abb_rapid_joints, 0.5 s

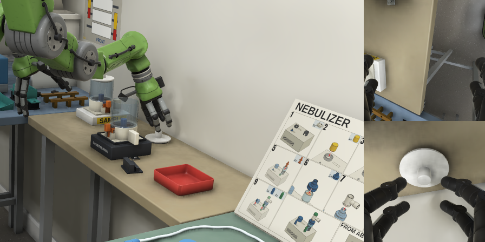R joints -23 22 29 45 133 95 108, 659 -35 58, 37 -17 -91, 39 92 -1, 43, tips 19 -30 147, 18 29 147, -18 30 147, -18 -29 147. L joints -10 -23 2 146 136 125 142, 363 146 121, 42 -8 -91, -91 5 -42, 126, tips 18 74 147, 18 -74 147, -18 -74 147, -18 74 147. Torso joints 799. Base. Camera -558 -1338 579, 68 68 -28, 72 -69 9
T_ROB_R: MoveAbsJ [-23.1,22.5,28.6,45.0,133.1,95.2,108.1], vmax, fine, tool0;
T_ROB_R: g_MoveTo 43.0;
T_ROB_R: Set_thumb [18.7,-29.7,146.6];
T_ROB_R: Set_index [18.4,29.3,146.6];
T_ROB_R: Set_middle [-18.4,29.5,146.6];
T_ROB_R: Set_ring [-18.4,-29.1,146.6];
T_ROB_L: MoveAbsJ [-10.4,-22.5,2.0,146.4,136.0,125.4,142.4], vmax, fine, tool0;
T_ROB_L: g_MoveTo 126.1;
T_ROB_L: Set_thumb [18.4,74.0,146.6];
T_ROB_L: Set_index [18.4,-74.0,146.6];
T_ROB_L: Set_middle [-18.4,-74.0,146.6];
T_ROB_L: Set_ring [-18.4,74.1,146.5];
Set_torso [799.3];
Set_base [0.0,0.0,0.0];

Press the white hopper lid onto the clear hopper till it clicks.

T_ROB_R: MoveAbsJ [-22.8,22.3,27.3,45.3,134.1,92.6,109.8], vmax, fine, tool0;
T_ROB_R: g_MoveTo 40.0;
T_ROB_R: Set_thumb [18.7,-26.8,146.6];
T_ROB_R: Set_index [18.4,26.5,146.6];
T_ROB_R: Set_middle [-18.4,26.7,146.6];
T_ROB_R: Set_ring [-18.4,-26.7,146.6];
T_ROB_L: MoveAbsJ [-10.4,-22.5,2.1,146.3,136.0,125.5,142.3], vmax, fine, tool0;
T_ROB_L: Set_index [18.4,-74.1,146.5];
T_ROB_L: Set_middle [-18.4,-74.1,146.5];
Set_base [0.0,0.1,0.0];
